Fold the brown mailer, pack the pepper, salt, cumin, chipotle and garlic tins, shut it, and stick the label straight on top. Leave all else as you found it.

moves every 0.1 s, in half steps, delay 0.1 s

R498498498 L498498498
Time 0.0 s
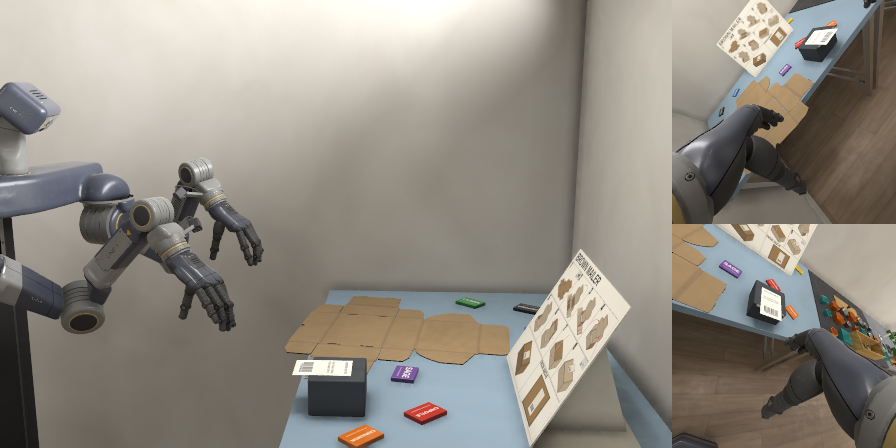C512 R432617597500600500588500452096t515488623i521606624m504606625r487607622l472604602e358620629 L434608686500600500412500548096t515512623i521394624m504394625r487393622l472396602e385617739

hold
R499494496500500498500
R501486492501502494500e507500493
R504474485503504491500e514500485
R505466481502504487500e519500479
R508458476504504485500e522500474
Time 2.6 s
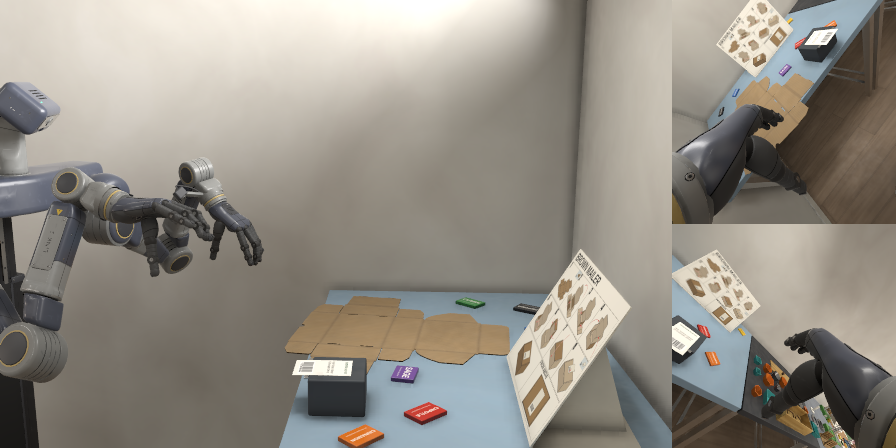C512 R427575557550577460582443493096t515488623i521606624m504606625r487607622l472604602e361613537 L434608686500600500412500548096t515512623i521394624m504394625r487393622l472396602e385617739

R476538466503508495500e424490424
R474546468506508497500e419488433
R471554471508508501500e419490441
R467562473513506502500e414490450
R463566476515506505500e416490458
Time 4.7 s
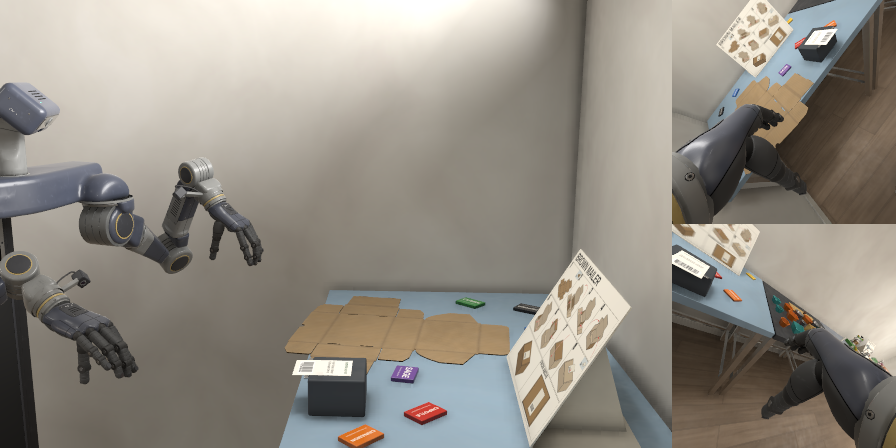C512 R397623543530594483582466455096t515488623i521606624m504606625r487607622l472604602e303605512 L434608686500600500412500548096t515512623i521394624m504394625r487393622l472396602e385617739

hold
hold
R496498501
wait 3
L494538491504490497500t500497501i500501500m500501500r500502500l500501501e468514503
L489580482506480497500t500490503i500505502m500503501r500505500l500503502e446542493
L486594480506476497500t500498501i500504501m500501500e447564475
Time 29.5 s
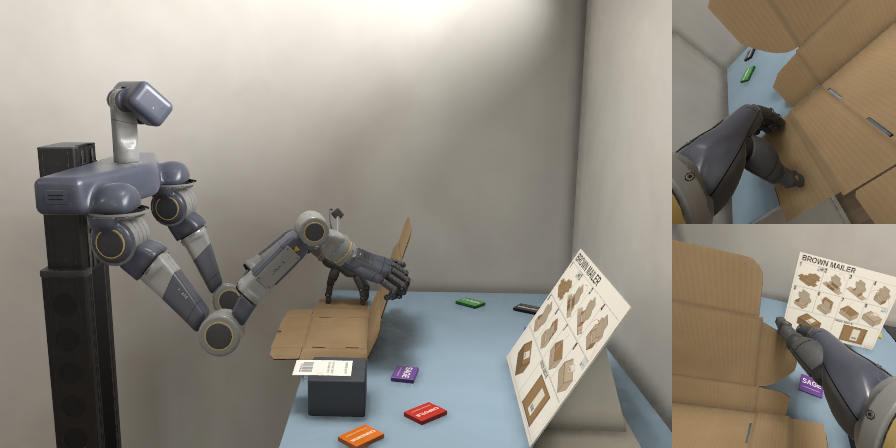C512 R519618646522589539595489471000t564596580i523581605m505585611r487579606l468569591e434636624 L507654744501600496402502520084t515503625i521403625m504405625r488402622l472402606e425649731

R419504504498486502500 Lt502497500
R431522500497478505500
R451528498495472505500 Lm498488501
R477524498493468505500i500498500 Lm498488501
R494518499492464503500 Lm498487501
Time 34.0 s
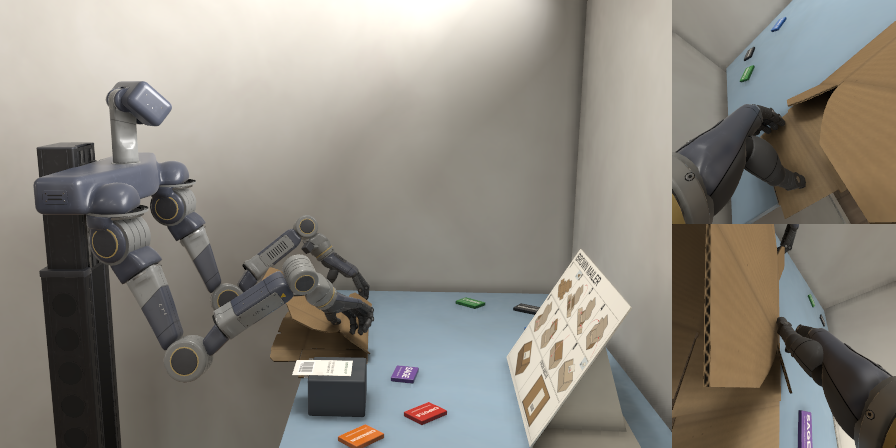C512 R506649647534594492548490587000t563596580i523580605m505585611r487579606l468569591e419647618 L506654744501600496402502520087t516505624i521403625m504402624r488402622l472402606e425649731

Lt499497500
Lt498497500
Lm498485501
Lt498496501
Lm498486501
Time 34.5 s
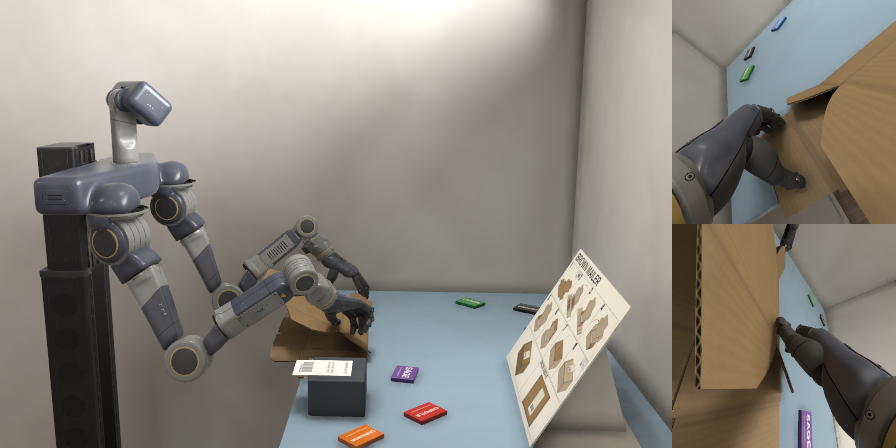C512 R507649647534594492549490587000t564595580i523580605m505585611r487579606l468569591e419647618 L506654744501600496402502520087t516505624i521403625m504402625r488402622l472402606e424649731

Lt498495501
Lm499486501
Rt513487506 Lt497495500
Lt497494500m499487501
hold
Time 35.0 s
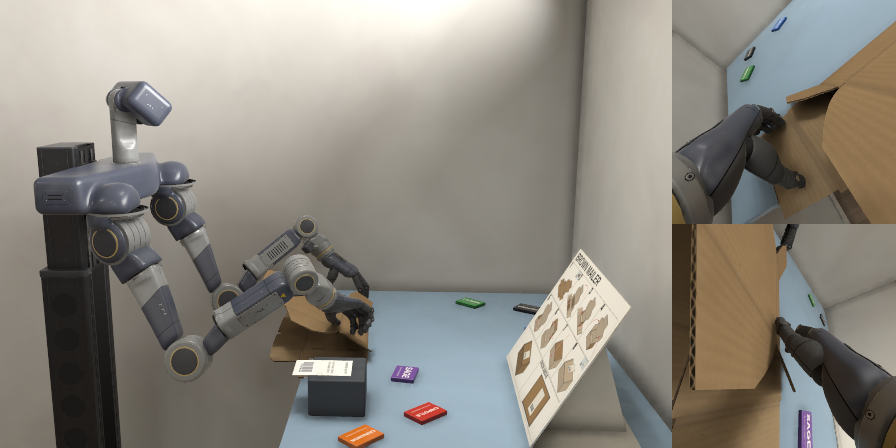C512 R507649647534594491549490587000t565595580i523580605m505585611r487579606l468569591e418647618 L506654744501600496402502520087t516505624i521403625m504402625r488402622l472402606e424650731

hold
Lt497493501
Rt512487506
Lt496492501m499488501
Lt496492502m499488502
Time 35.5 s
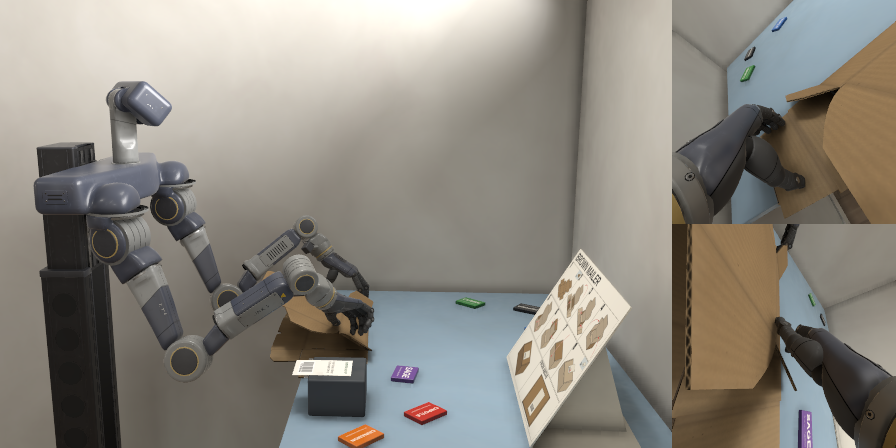C512 R506650647534594491549491587000t565595580i523580605m505585611r487579606l468569591e418647618 L506654744501600496402502519088t516505624i521403625m504402625r488402622l472402606e424650731

Lt496491502
Lm499489502
Rt511488505
hold
Rt511489504
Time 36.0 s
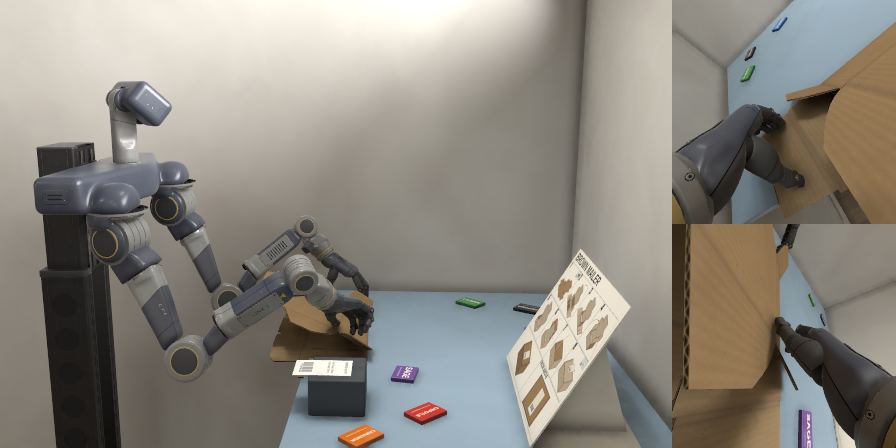C512 R506650647534594491549491587000t565594580i523580605m505585611r487579606l468569591e418647618 L506654744501600496402502519086t515503625i521403625m504403625r488402622l472402606e424649731

Lt497492500
Rt509491505
Rt510491505 Lm499489501
Rt509491505
Rt510490505
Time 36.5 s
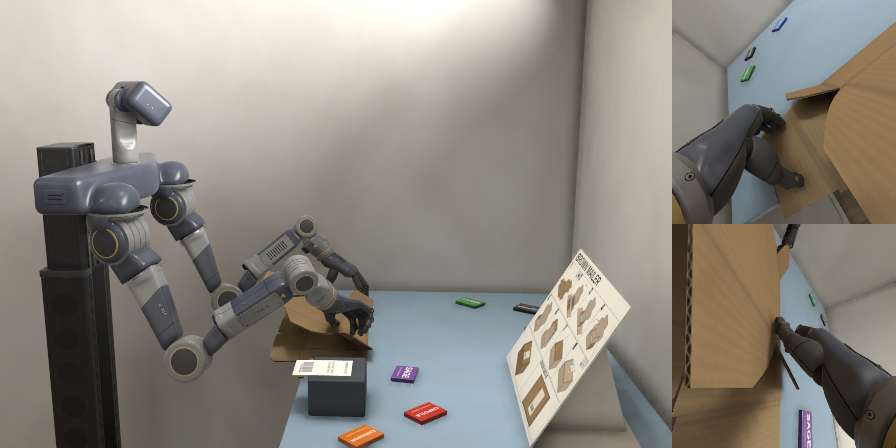C512 R506650647534594491548491587000t565595580i523580605m505585611r487579606l468569591e418647618 L506654744501600496402502519086t514503624i521403625m504402625r488402622l472402606e424650731

Rt510490504 Lt498492501
Rt509491505 Lm499490501
hold
Rt506493505
Rt508492505
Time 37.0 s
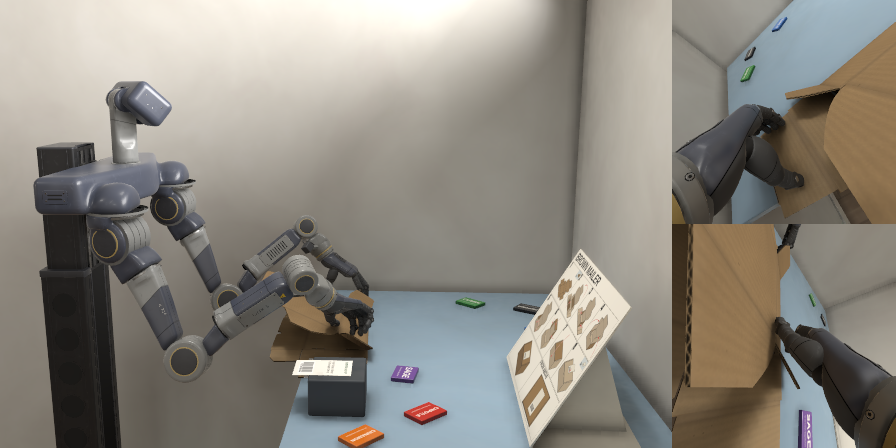C512 R506650647534594491548491587000t565595580i523580605m505585611r487579606l468569591e418647618 L506654744501600496402502519086t515503624i521403625m504402625r488402622l472402606e424650731

Rt507492505 Lm499491501
Rt506493505
hold
Rt505493505 Lm499491502
Rt505494505 Lt498492502
Rt504494505
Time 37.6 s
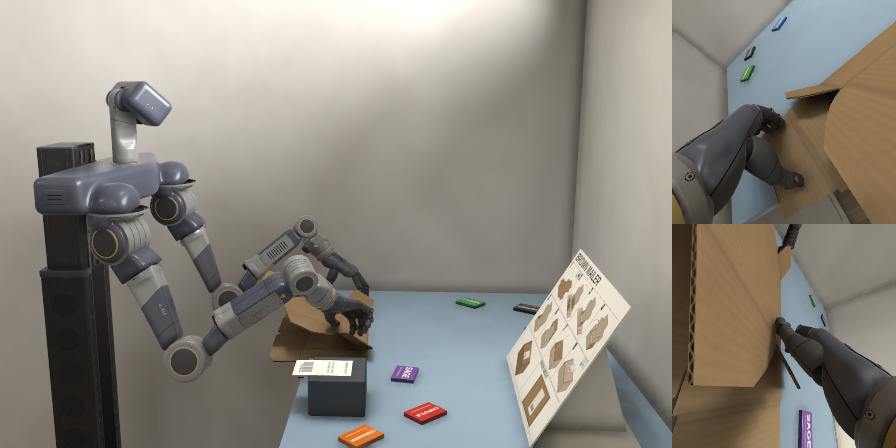C512 R506650647534594491548491587000t564595580i523580605m505585611r487579606l468569591e418647618 L506654744501600496402502519086t514503624i521403625m504402625r488402622l472402606e424649731

Rt504495505 Lt499492501
Lt499492501m499491502
hold
Lm499492502
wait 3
Rt506493504
Lt499492500m499492501
hold
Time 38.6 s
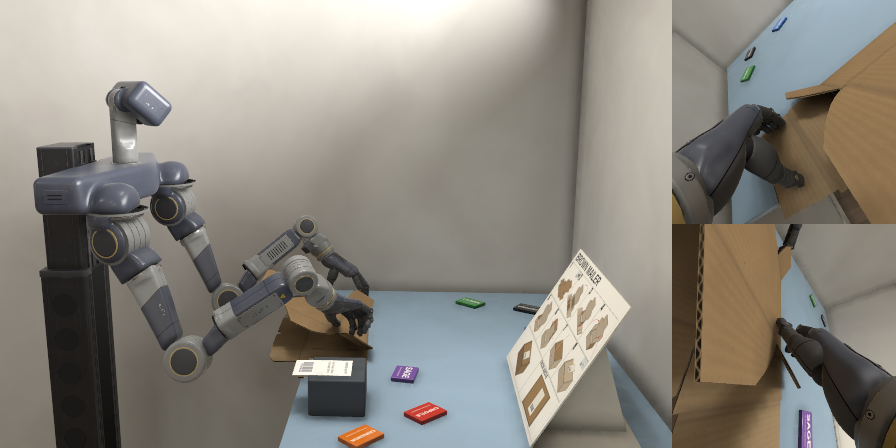C512 R506650646534594491547491588000t563596581i523580605m505585611r487579606l468569591e418647618 L506654744501600496402502520086t515503625i521403625m504403625r488402622l472402606e425649731

Rt507493504
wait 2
Rt507493504
Lm499493502
Lt500491501
Lt500491502
Rt507493503
Rt507494503
Rt506494504
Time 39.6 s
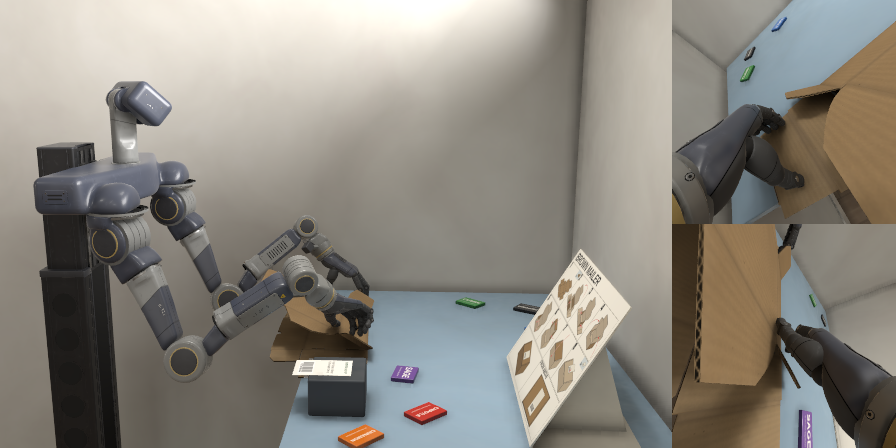C512 R506650646534594491548491587000t563595580i523580605m505585611r487579606l468569591e418647618 L506654744501600496402502520086t515504624i521403625m504403625r488402622l472402606e425649731

Rt505495504 Lm499493502
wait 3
R506510501496500503500t505495503 Lt500490501
R513502496502504512500
R522490488510508523500 Lm499494503
R528480485515512528500t503497503
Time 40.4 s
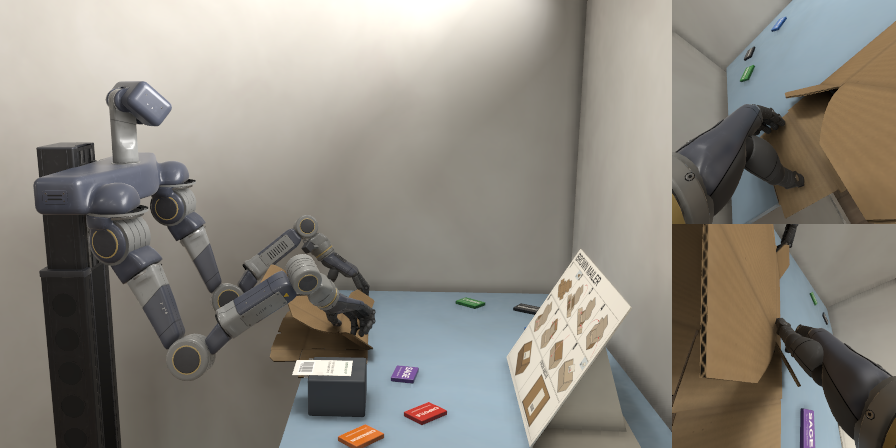C512 R508649645526596494551492586000t565593582i523580605m505585611r487579606l468569591e422644617 L506654744501600496402502520086t515504624i521403625m504403625r488402622l472402606e425649731

R530478485515512528500t502498501
R540484483515512526500t500500501
R551492479517514526500t499501500
R556498474519516525500t498503498
R556500470518516523500t498503497
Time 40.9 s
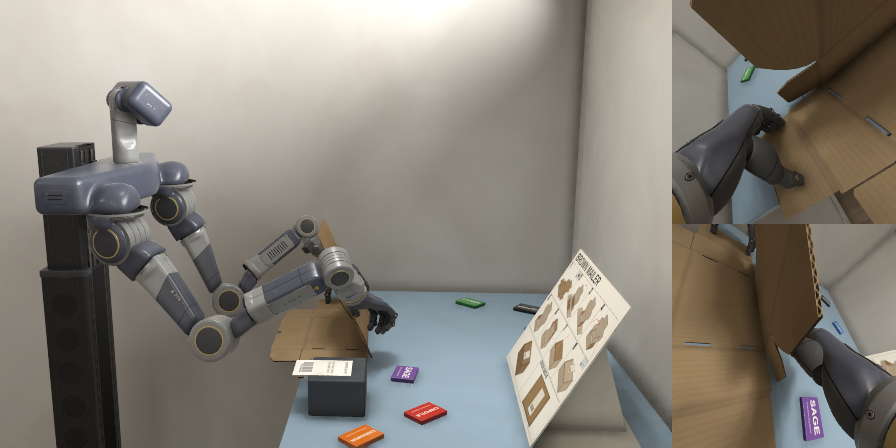C512 R517645639501600509563493577000t566593583i523580605m505585611r487579606l468569591e436631614 L506654744502600496402502520084t515502624i521403625m504404626r488402622l472402606e425649731

R541494456515522516500t499503497 Lt500492501m499492502
R527488443510528508500
R518484430505532505500 Lm499491501
R514484427505534505500e490494467 Lt500493501
R493482438505534503500
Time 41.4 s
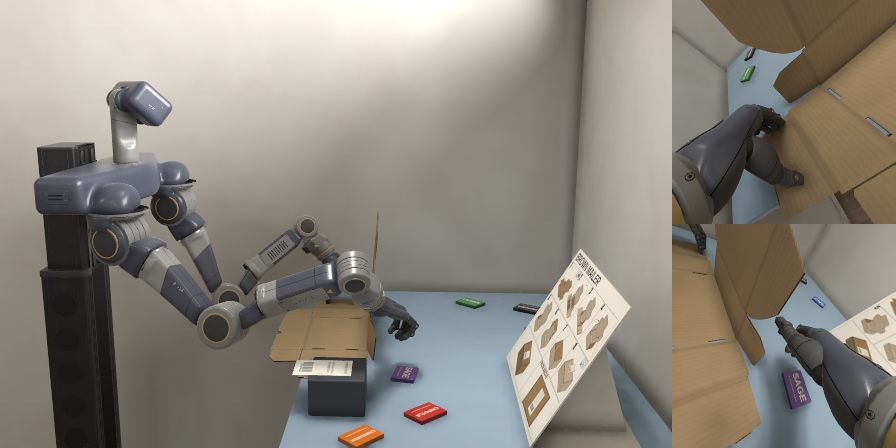C512 R523641622496598520582492557000t565596580i523580605m505585611r487579606l468569591e439625609 L506654744501600496402502520083t515501625i521403625m504404625r488402622l472402606e425649731

R469480453502534502500 Lt500497501i500497500m499489501r500498500l500498499
R440482472500534498500 Lm499488501
R417482488497532496500 L496544503t500498501m499487501r500498500
R406480494497532496500 L496520503t500499501
R410480495498532498500 L498492502m499486500
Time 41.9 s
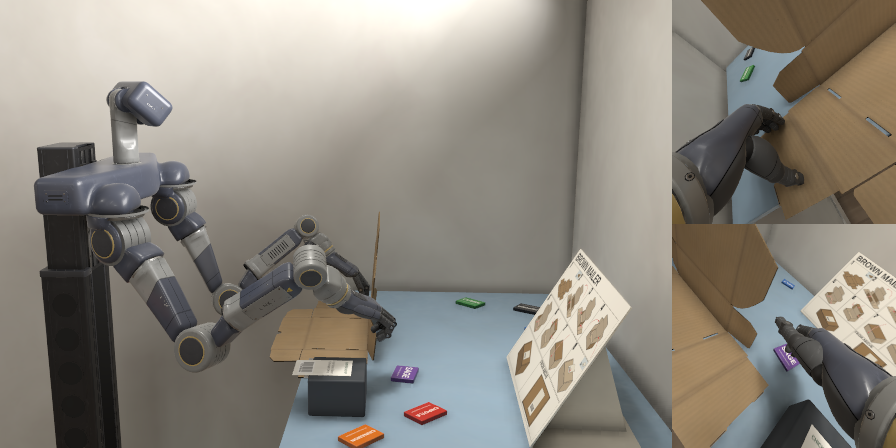C512 R505635614505598521595489528000t565596580i523580605m505585611r487579606l468569591e424639608 L506654744500600496402500520085t515500626i521400625m504401626r488400622l472400605e426649731

R441488498498520500500 L500462502t500503499m499488500
L500440498t500504499m500498500
L494452499t500504499m501508500
Lt500503499m501510499
hold
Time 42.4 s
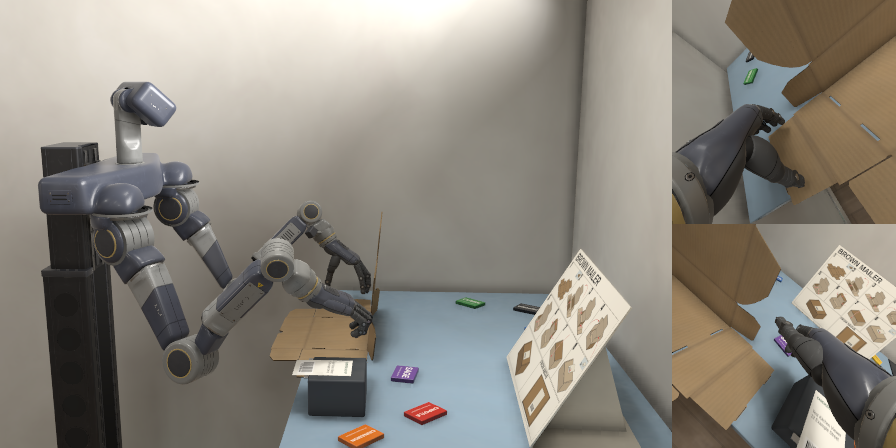C512 R498633614507598519597489520000t565596580i523580605m505585611r487579606l468569591e420643609 L506645744496600496402497520091t515505625i521400625m504398625r488400622l472400605e432645731

L500500500m500503500
hold
hold
hold
R498502500 L498502498
hold
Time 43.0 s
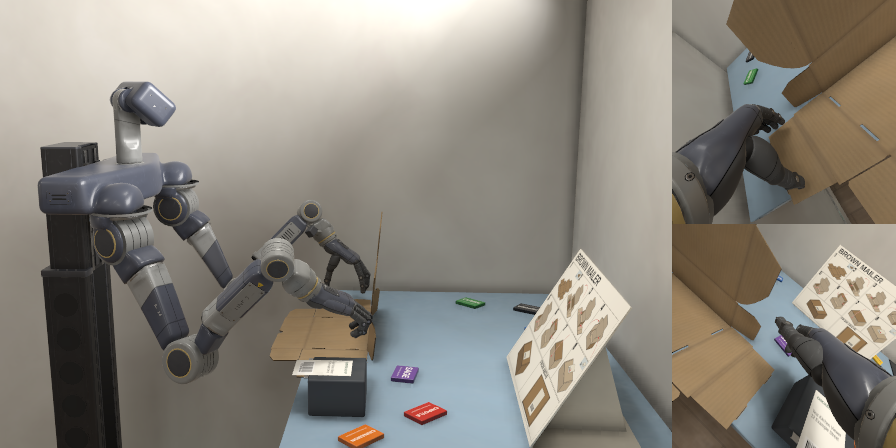C512 R498634614507598519597489520000t565596580i523580605m505585611r487579606l468569591e420643609 L506645744496600496402497520090t515506624i521400625m504400625r488400622l472400605e432645731

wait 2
Rt501498501i500501502
Rt510481512i499505510m500502502r500501501
Rt508450531i499514518m500505506r500506508l501504506
Rt482422541i499522515m499516512r500516513l502515513
Rt447415530i499515508m499517511r500523513l502531510
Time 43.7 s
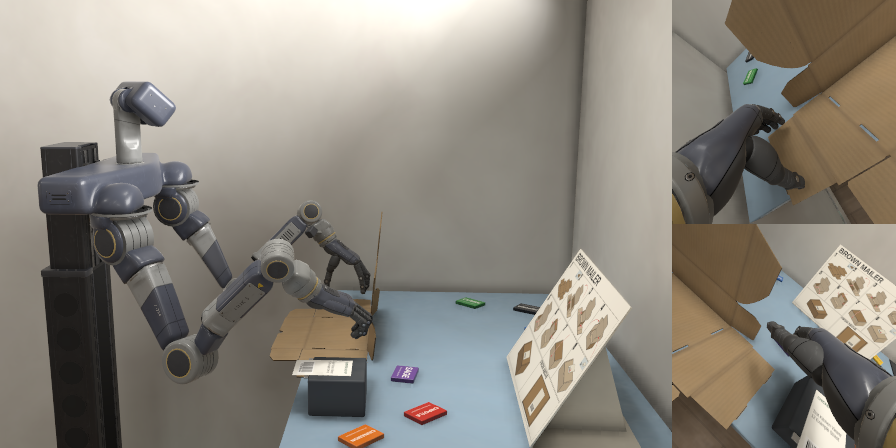C512 R498634614507598519597489520013t575563602i522593621m505589616r487584612l469572596e420643609 L506645744496600496402497520090t515506624i521400625m504400625r488400622l472400605e432645731

Rt449444514m499511506r500520507l503528503
Rt470469499i499502500m500506502
Rt490487497
Rt492494498l501501500
Rl501500500
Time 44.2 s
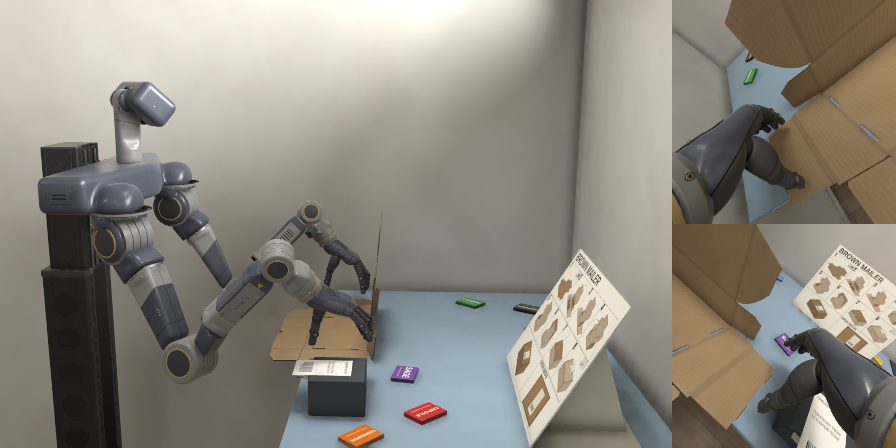C512 R498634614507598519597489520096t521489624i521604625m504606625r487607622l472603602e420643609 L506645744496600496402497520090t515506624i521400625m504400625r488400622l472400605e432645731

Rl500501500 B497499500
B485498501
B469496502
B457494502
R486492500 B451492502
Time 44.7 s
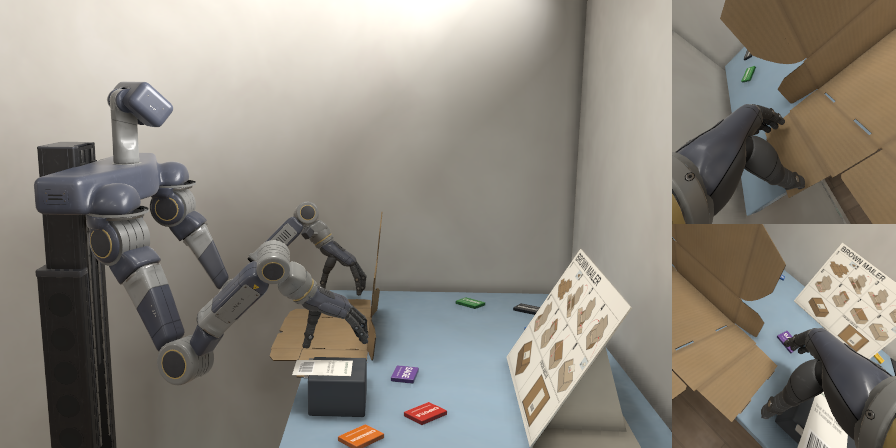C512 R491635614506598519597490521096t515488623i521604625m504606626r487607622l472605602e408643608 L498646744495600496402496519090t515506624i521400625m504400625r488400622l472400605e420645730

B454493502
B464495502
B480497501
hold
hold
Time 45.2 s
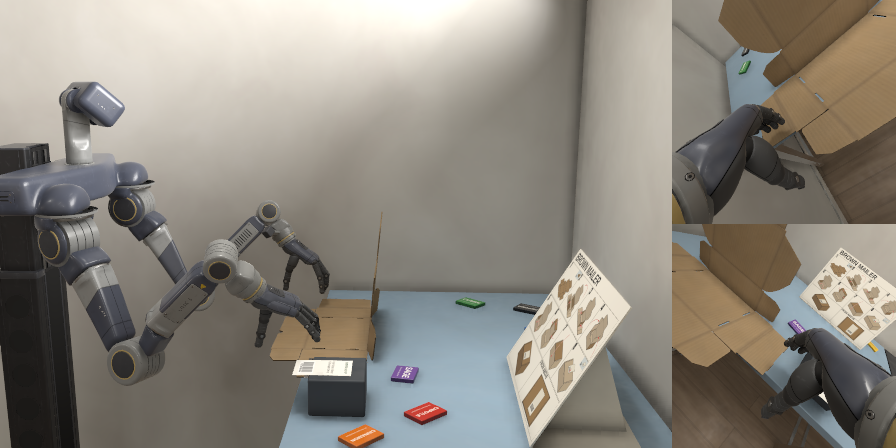C512 R470634613507598520597489521096t515488623i521604625m504606626r487607622l472605602e393643607 L477645743496600496402497519090t515506624i521400625m504400625r488400622l472400605e404645729

hold
hold
hold
hold
hold
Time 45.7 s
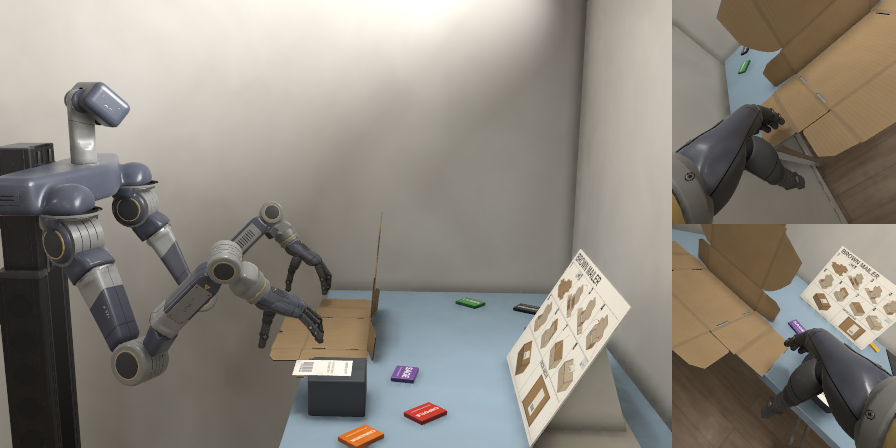C512 R472634613507598519597489521096t515488623i521604625m504606626r487607622l472605602e393643607 L478645743496600496402497519090t515506624i521400625m504400625r488400622l472400605e405645729

hold
hold
hold
R485504521497506496500t500503501i500498501m500499500r500497500l500498501 L505492485501514496500
R477510543496512490500t500510502i500495501m500497500r500494500l500496502 L513486469503530493500
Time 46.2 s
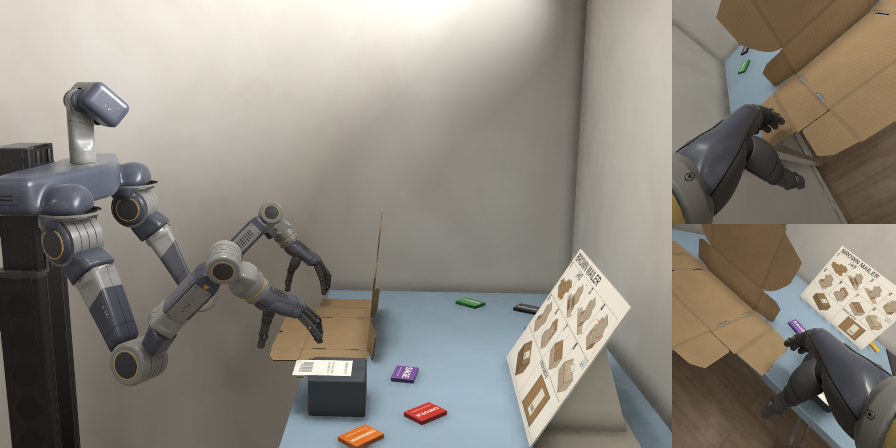C512 R472634613507598519597489520096t515488623i521604625m504606626r487607622l472605602e392644609 L478645743496600496402497520090t515506624i521400625m504401625r488400622l472400605e405645729

R475512553496514489500t500502501i500498501m500499500 L516484465505534493500
R475512553494514491500t500513503i500492502m500494501r500495500l500497502 L516484465505534493500
R474512551494514491500t500501500i500498500m500497500r500498500l500501500 L518484464505534493500
R474512549496514489500t500502499i500497499m500496499r500497500l501500500 L518486464503534493500
R474512551496514489500m500497499l501497501 L516484465503534491500
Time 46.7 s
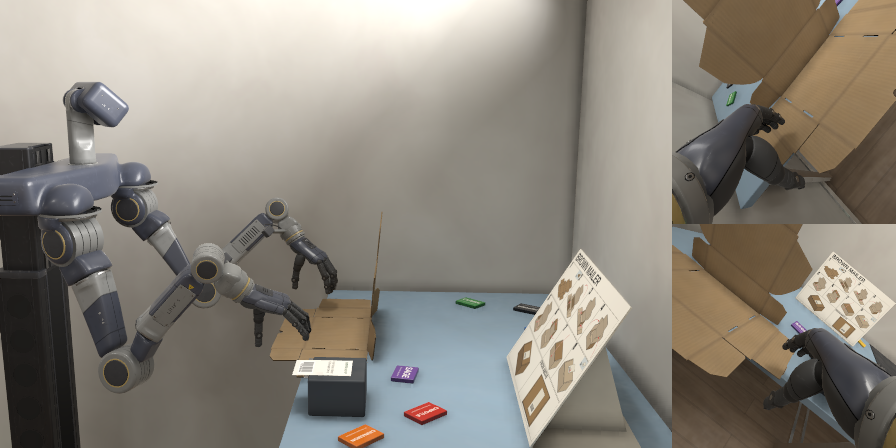C512 R466638627519597513598480508085t515498626i521597626m504601626r487600622l472601604e380653619 L484641733502600501413501550090t515506624i521400625m504400625r488400622l472400605e410641729

R474512551494516491500t500499500i500501500m500499500 L516484465503534491500
R474514551494516491500t500499500i500501500m500498500l500498501 L516484465505534491500
R474514549496514490500m500498500 L516484465505534493500
R474512549496514490500i500499500 L516484465503534493500
R474512549494514489500 L518484464503534491500
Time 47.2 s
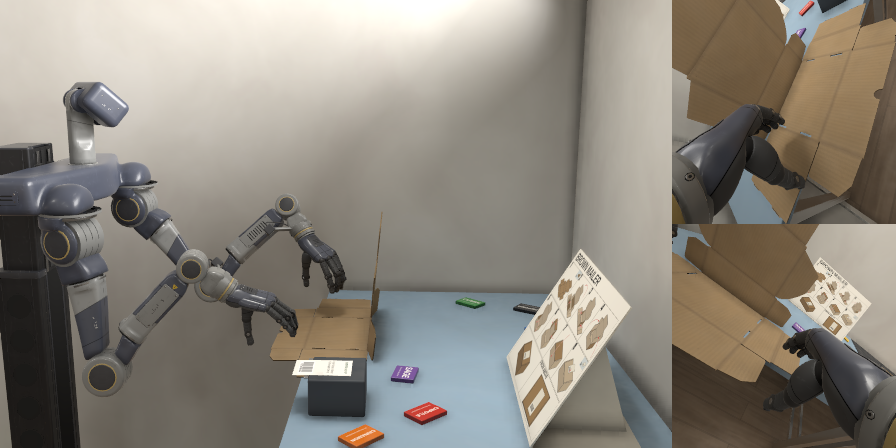C512 R459641640529596505596471495086t515497625i521597625m504597625r487598622l472598605e367657627 L489637723509600503435504575090t515506624i521400625m504400625r488400622l472400605e415636729

R474514551494514489500 L516484465505534491500
R474512551496514490500 L516484465505534493500
R474512549496514490500 L516484465503534493500
R476514549494514491500 L518484464503534491500
R476514549494514491500 L516484465503534491500
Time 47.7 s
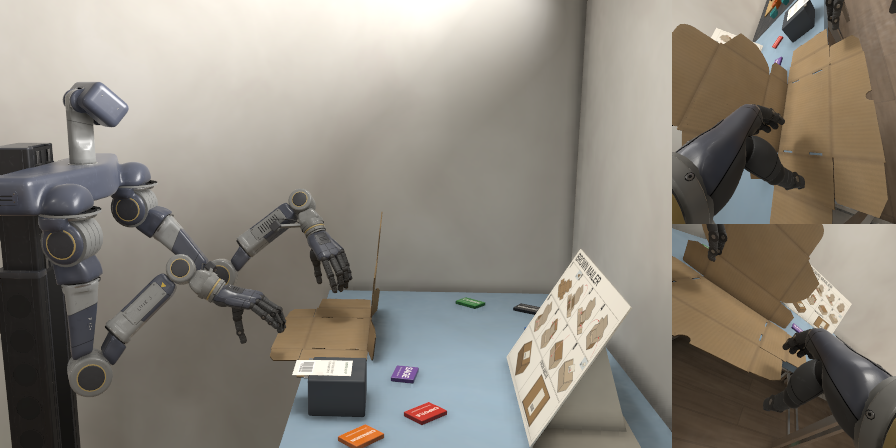C512 R453645654538592497591462484085t515497625i521597626m504597625r487598622l472598606e358659629 L494633713517599502463505593090t515506624i521400625m504400625r488400622l472400605e421629729

R476512549494514489500 L516484465503534493500
R474514549496514489500 L517484467505534493500
R474514549496516490500 L516484465505534491500
R476512549494516491500 L516484465503534491500
R476512551494514491500 L518488464503532493500
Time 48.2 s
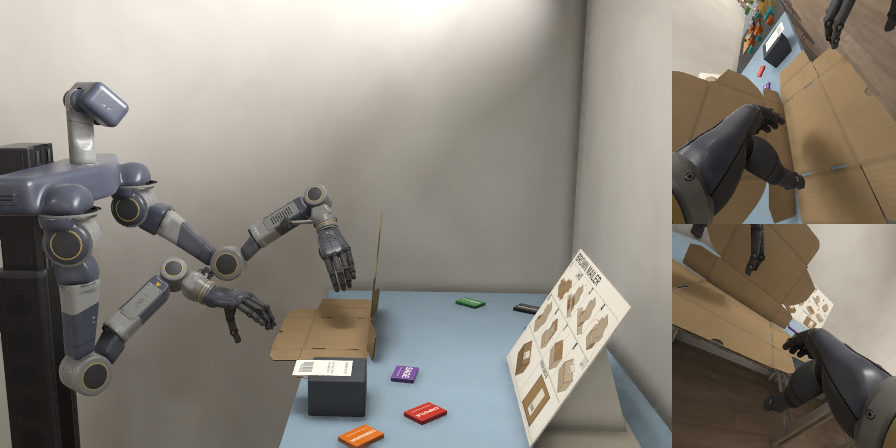C512 R447649668546588486584452473085t515497625i521597626m504597625r487598622l472598606e360658630 L500629703524597499495502600090t515506624i521400625m504400625r488400622l472400605e427619728

R476514551496514490500 L519506468503526493500
R478520548496514489500 L518530473503520495500
R490540546493510485500 L519560479502512498500
R502564546493504483500 L519580482
R510582545491500481500 L516584489
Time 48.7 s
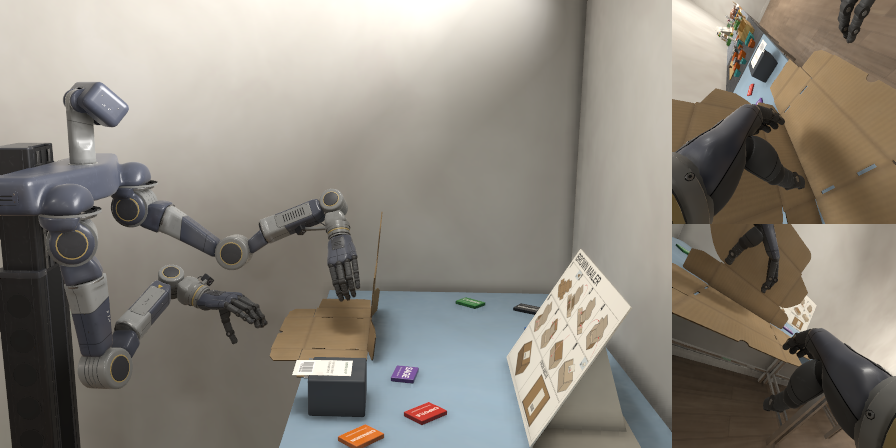C512 R443656681554580476573440467085t515497625i521597626m504597625r487598622l472598606e368657633 L506637696527596496515500599090t515506624i521400625m504400625r488400622l472400605e429615727

R517584542490500479500 L513572494
R533556525496500487500 L510556498
R546522506499500494500 L504544499
R532504498 L500534500
R510496498 L498530498
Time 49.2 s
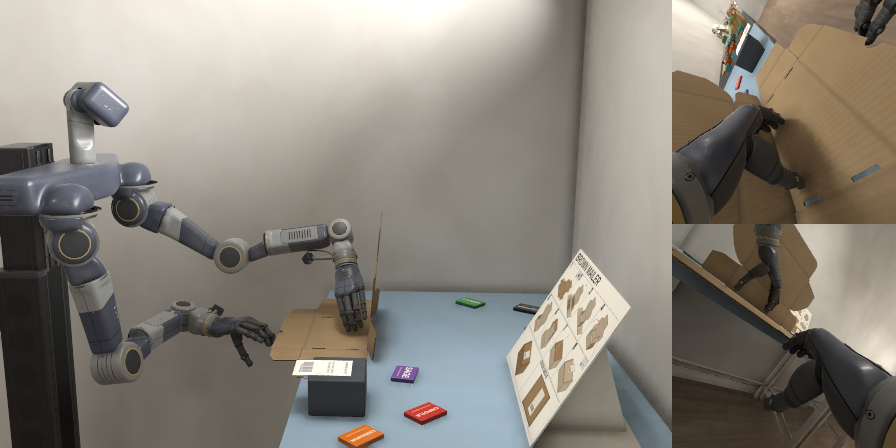C512 R452670688564571471565430471085t515497625i521597626m504597625r487598622l472598606e374656636 L509654695527596496514500599091t515506624i520400625m504401625r488400622l472400605e428617728

R506472497500494502500 L496538499
R513448494500488502500 L498548498i502502501
R522440488500484502500 L498550500t502499501
R530440487500480502500
R542442485501478506500i501504499m501505500e495502481 Lt503499501
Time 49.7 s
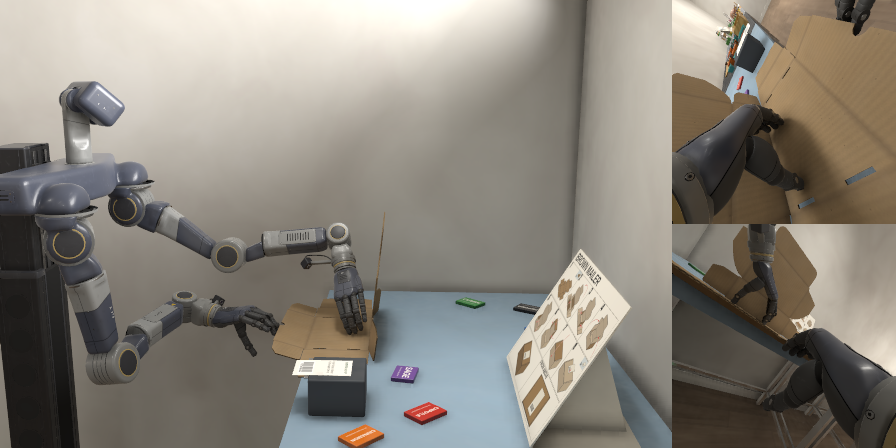C512 R454660687565572478568431477081t515497625i521594626m503592625r487598622l472598606e371657633 L509655694529595494514502599091t513506624i518400625m504401625r488400622l472400605e428617728

R550446483504478511500i501505499m501507500 Lt504499501i504501501
R558452484505478517500
R564462485504480522500i500503499m501507500 Lt503497501i504502501m500501500
R562474485502484526500i500502499 Lt503492502i503505501m500502500
R557484488502490526500 Lt503485502i503508501m500504500
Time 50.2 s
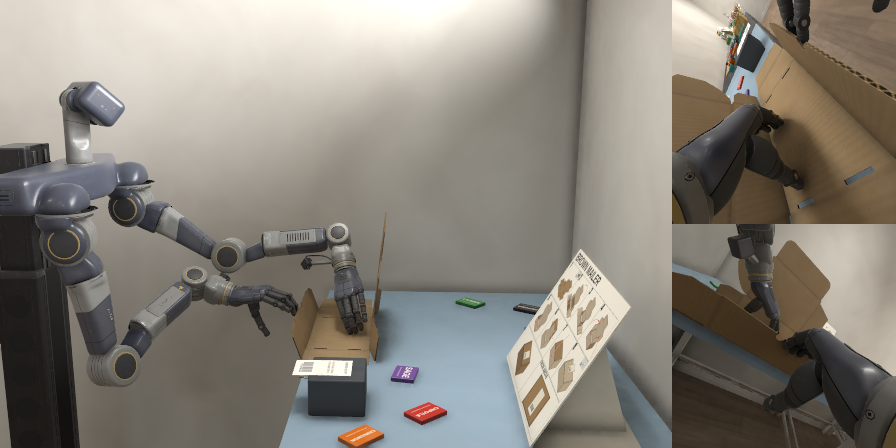C512 R466647683558581492580442489085t515497625i521597625m504597625r487598622l472598606e378655631 L509655694529595494514502599090t513506625i518401626m504401625r488400622l472400605e428617728

R550494493504494524500 Lt503481502i502510501m500504500
R542502495504498522500 Lt503483502
R536510496502500522500 Lt503485502i503509502m500501500
R536514496502500522500i500503500 Lt503489502i503507502m500499500
R534520496502500522500 Lt503492501i503506502m500498500
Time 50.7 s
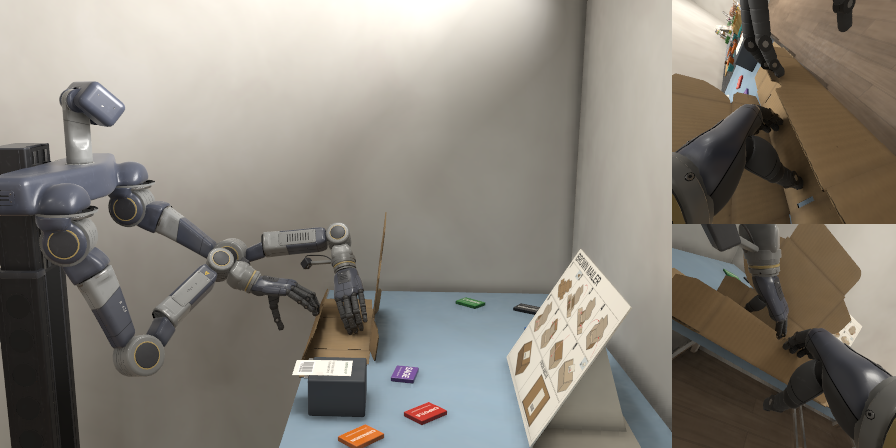C512 R476646682540592496591460490087t515497625i521598625m504599625r487598622l472598606e391649633 L509655695529595495513501599088t512505625i518399625m504405625r488400622l472400605e428617728

R530524497502500522500i500501500m500500501 Lt503494501i503505501
R526526498501500520500 Lt503495501i503504501m500498500
R522528496503500516500i500498500m500498501 Lt503496501i503503501m500498500
R518530497500500512500 Lt503497501
R514532498500500510500m500500501
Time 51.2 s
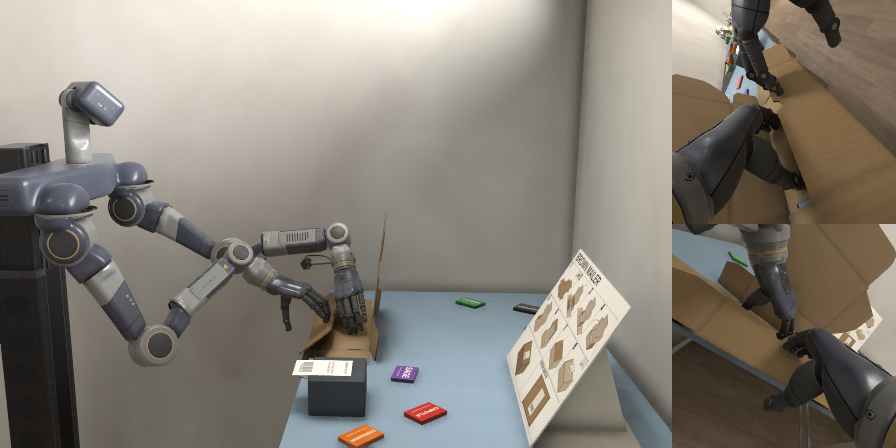C512 R481648682529596498595471490086t515497625i521597625m504598625r487598622l472598606e396646634 L509655695530595494514502599090t511506624i517400625m504402625r488400622l472400605e428617728

Lt504498501i504502501
hold
Ri501501501 Lm500499500
hold
Lt504497501
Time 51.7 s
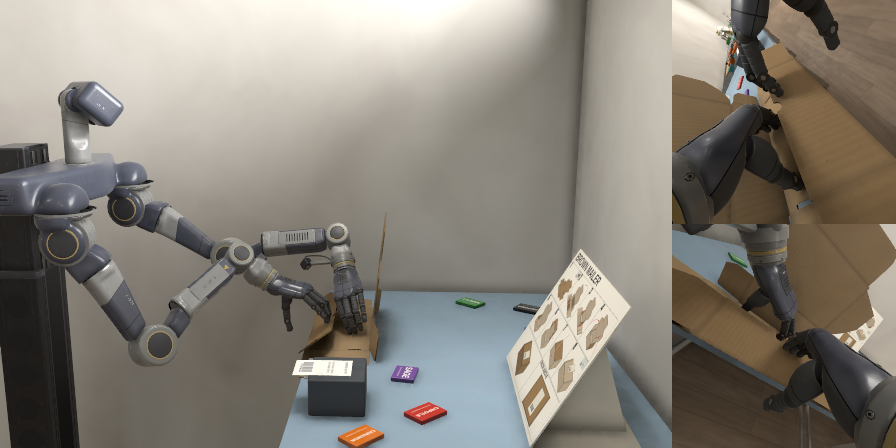C512 R481648682529596498595471490085t515497625i520596626m504597625r487598622l472598606e396646634 L509655695530595494514502599091t511506624i517400625m504401625r488400622l472400605e428617728

Ri501502500m501501501 Lt504496501i504502501
hold
Ri501502499 Lt504495501i504503501
hold
Ri501503499 Lt504496501
Lt504497501i504502501
hold
hold
Ri501503500 Lt504498501
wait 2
Ri502504499m501502501 Lt504497501
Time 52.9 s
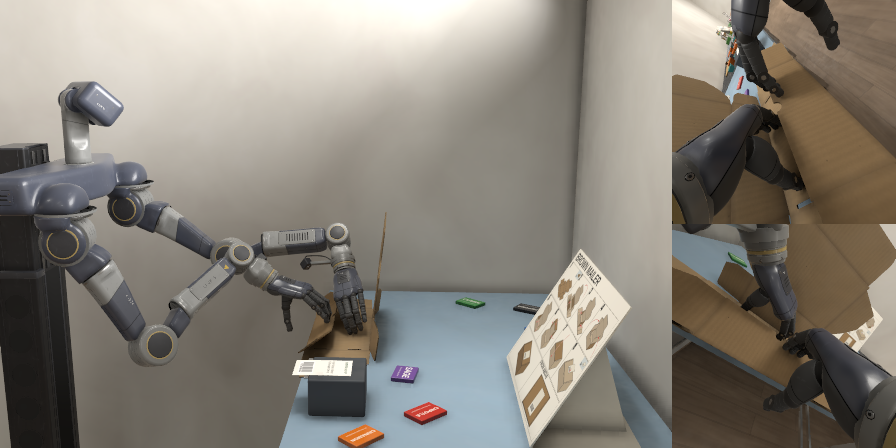C512 R481649682529596498595471490085t515497625i521596625m504597625r487598622l472598606e396646634 L509655695530595494514502599091t511506624i517400625m504401625r488400622l472400605e428617728

Lt504496501i504502501
Lt504495501i504503501m500501500
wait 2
Lt504496501i504502501
Lt504497501m500499500
hold
Ri501504500
Lt504498501
Li504501500
Ri501505499
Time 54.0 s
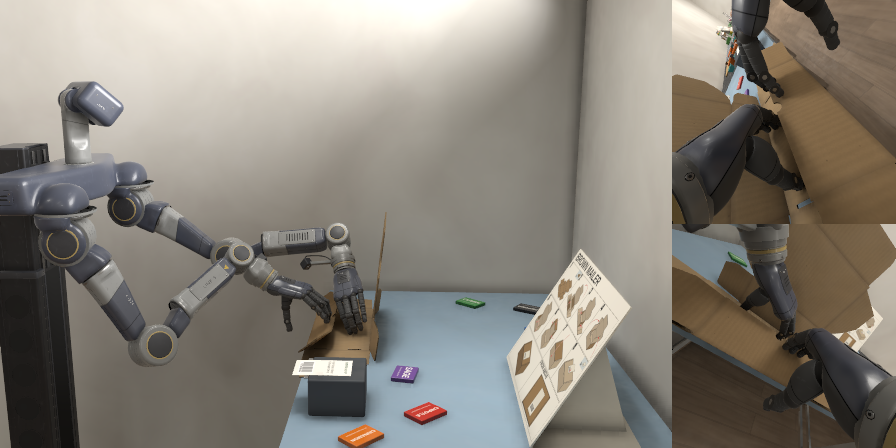C512 R481649682529596498595471490085t515497625i521596626m504597625r487598622l472598606e396646634 L509655695530595494514502599091t511507624i517400625m504401625r488400622l472400605e428617728

Lt504497501
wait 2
Rm500500502 Lt504498501
hold
Ri501504499
Ri501503498
Rm500500501 Lt504497501i504502501
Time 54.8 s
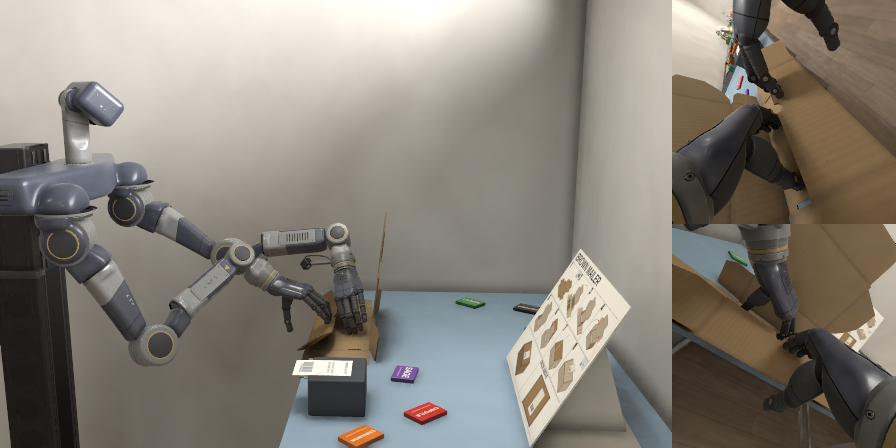C512 R481649682529596497595471490086t515497625i521598626m504597625r487598622l472598606e396646634 L509655694530595494514502599091t511506624i517400625m504401625r488400622l472400605e428617728

hold
Ri499498501
Lt504496501
Ri499497502
Ri499496501 Lm500501500
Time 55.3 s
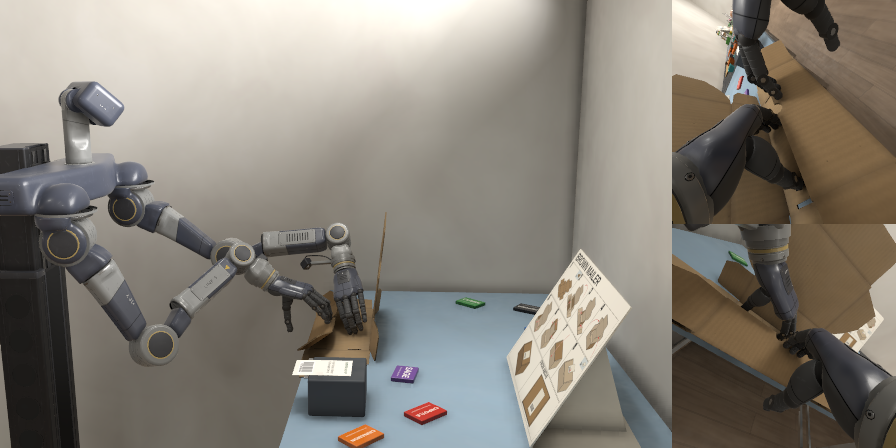C512 R481649682529596497595471490087t515497625i521599625m503597625r487598622l472598606e396646634 L509655695530595494514502599091t511506624i517400625m504401625r488400622l472400605e428617728

hold
Ri499495501 Lt504497501
Rm501500501
Ri499495501 Lm500499500
Ri499494501m502501501 Lt504498501
hold
Ri499493501m502501501
Lt504496501
Lt504495501i504503501m500501500
Lt504494501
hold
Ri498493501 Lt504496501
Rm502502501 Li504503501
Lt504497501i504502501m500499500
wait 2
Ri498492501 Lt504498501
Rm502503501
hold
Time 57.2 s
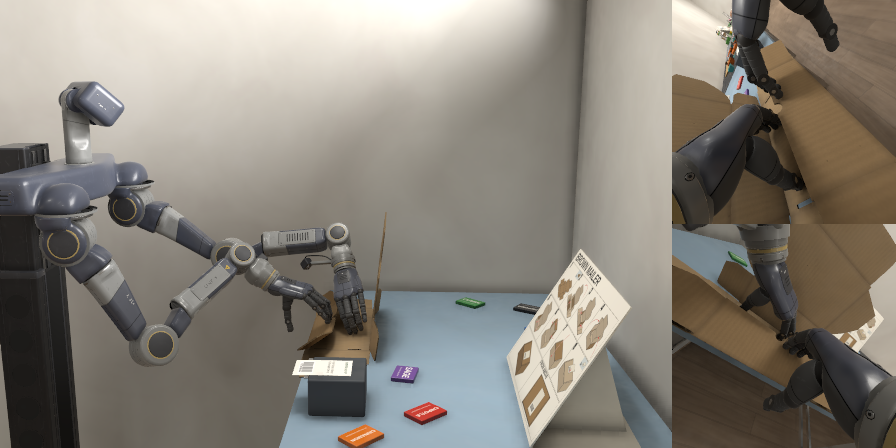C512 R481649682529596497595471490083t515497625i520593626m504597625r487598622l472598606e396646634 L509655695530595494514502599091t511506624i517400625m504401625r488400622l472400605e428617728

Ri501503500m501502501
Ri501506499
R508526499 Lt504497501
Ri501505499
Ri501505499
Ri501505499m500501502
Ri501505499
R504522499t500502500i501501500m500498502r500497500
R484506501499500506500t500505501i500497501m500497501l500498501
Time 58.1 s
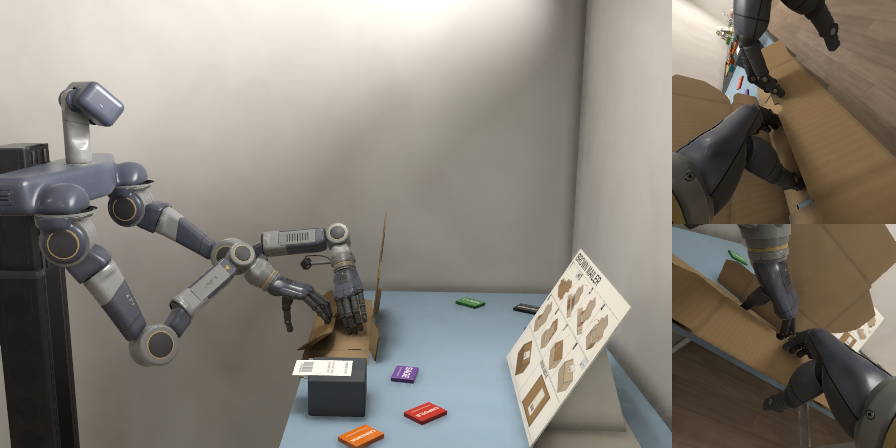C512 R481649682528596497595472490085t515497625i521597625m504598625r487598622l472598606e396646634 L509655695530595494514502599091t511506624i517400625m504401625r488400622l472400605e428617728

R462488503500500502500t500513501i500491501m500495500r500496500l500496502
R444482506499498494500t500524501i499486501m500492500r500497500
R435484501498498490500t501526499i499486500m500492500r500496500l500496502
R445482477499500492500t502528495i500484499m500490500
R461474448t501519494i500488498m500489499r500495500l500496501
